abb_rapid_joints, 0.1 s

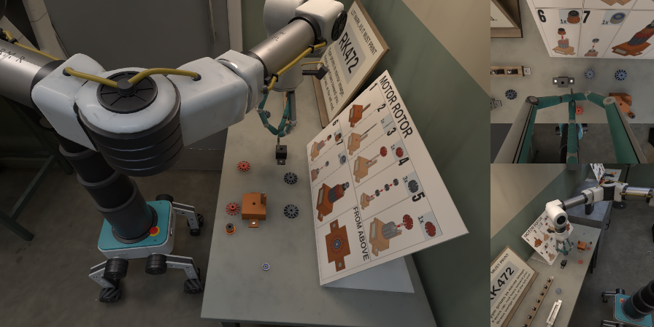R joints 78 33 -79 79 -102 92 -7, 588 -114 128, 1 0 -100, -63 -78 -1, 1, tips 0 -5 199, 6 3 200, -7 4 199. Torso joints 443. Base. Camera 463 -639 610, 4 66 -75, 100 -9 -3
MoveAbsJ [77.6,33.3,-78.5,79.2,-101.6,91.8,-6.7], vmax, fine, tool0;
g_MoveTo 0.5;
Set_thumb [0.0,-5.2,198.7];
Set_index [6.2,3.0,199.5];
Set_middle [-7.0,3.8,199.4];
Set_torso [443.0];
Set_base [0.0,0.0,0.0];

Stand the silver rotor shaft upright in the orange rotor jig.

MoveAbsJ [76.0,43.9,-78.0,88.8,-100.6,91.8,-7.6], vmax, fine, tool0;
g_MoveTo 2.2;
Set_thumb [0.0,4.6,194.7];
Set_index [-8.6,-3.4,193.5];
Set_middle [7.6,-3.9,192.8];
Set_base [-0.1,0.0,0.0];
